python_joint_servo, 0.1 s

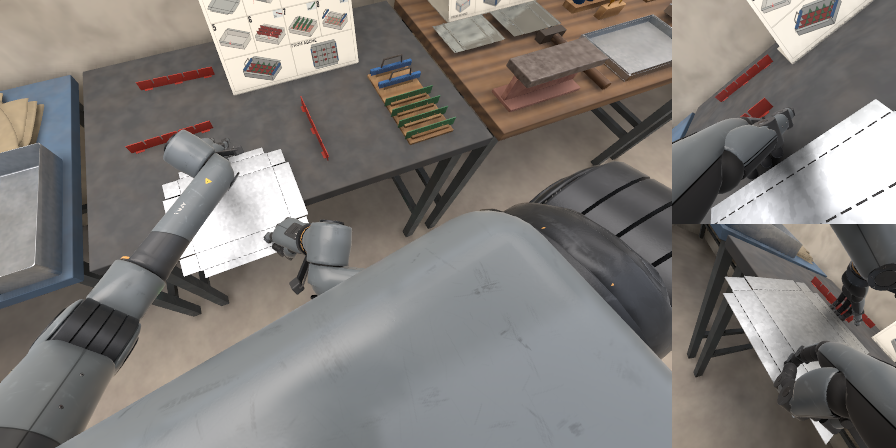R joints -15 29 -51 121 -15 -56 37, 355 -55 800, 0 1 -100, 93 37 1, 0, tips 35 77 94, 30 111 120, 6 40 65, -13 38 60. L joints 39 11 -52 63 8 -55 55, 659 12 807, 0 0 -100, -100 8 0, 0, tips 67 -95 79, 27 -81 105, 6 -85 111, -16 -79 105. Torso joints 726. Base. Camera 102 -30 1458, 36 -21 -91, -50 -87 0
right.servo_j([-0.267, 0.514, -0.894, 2.107, -0.261, -0.985, 0.653])
right.gripper.move(0.000)
right.move_thumb(0.035, 0.077, 0.094)
right.move_index(0.030, 0.111, 0.120)
right.move_middle(0.006, 0.040, 0.065)
right.move_ring(-0.013, 0.038, 0.060)
left.servo_j([0.677, 0.200, -0.909, 1.092, 0.146, -0.955, 0.958])
left.gripper.move(0.000)
left.move_thumb(0.067, -0.095, 0.079)
left.move_index(0.027, -0.081, 0.105)
left.move_middle(0.006, -0.085, 0.111)
left.move_ring(-0.016, -0.079, 0.105)
torso.move(0.726)
base.move(0.000, 0.000, 0.000)

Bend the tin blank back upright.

right.servo_j([-0.266, 0.510, -0.894, 2.082, -0.265, -0.965, 0.658])
right.move_index(0.029, 0.110, 0.120)
right.move_ring(-0.013, 0.037, 0.060)
left.servo_j([0.675, 0.200, -0.913, 1.090, 0.142, -0.951, 0.962])
left.move_index(0.027, -0.081, 0.104)
